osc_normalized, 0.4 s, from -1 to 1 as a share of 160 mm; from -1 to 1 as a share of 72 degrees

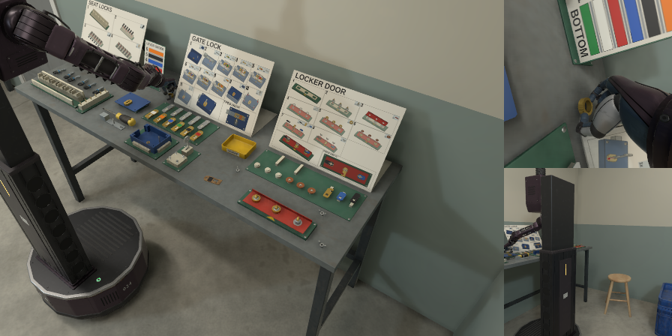R 578 -98 808, 19 -32 -93, 87 49 0, 13, tips 14 21 90, 15 57 91, 6 36 54, -8 34 49, -18 33 44. Base. Camera -453 -1283 1803, 59 43 -68, 59 -81 0

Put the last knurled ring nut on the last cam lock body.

[-0.138, 0.120, 0.426, 0.001, -0.001, 0.004, 1.00, 0.000, 0.000, 0.000, 0.000, 0.000, 0.000, 0.000, 0.003, -0.006, 0.001, 0.005, -0.007, -0.001, 0.006, -0.003, 0.000, 0.000, 0.000]
